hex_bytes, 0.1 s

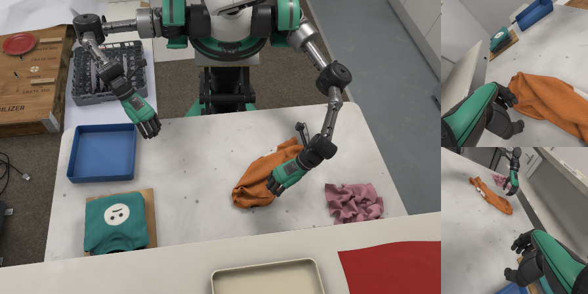R -222 914 655, 0 100 -1, 76 -1 -65, 40, tips 15 20 124, 21 74 125, 4 74 125, -13 75 121, -28 77 109. L 220 1013 498, 6 100 2, 94 -7 34, 35, tips 15 -22 124, 21 -72 125, 4 -72 125, -12 -72 122, -28 -75 109. Base. Camera 1093, 1 85 53, 100 -2 0

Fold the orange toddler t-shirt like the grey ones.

7CE7947E78177F87E996080080080080080080080080080080080080080080080081778C84B7EE7FB872A09800800800800800800800800800800800800800800800800800800
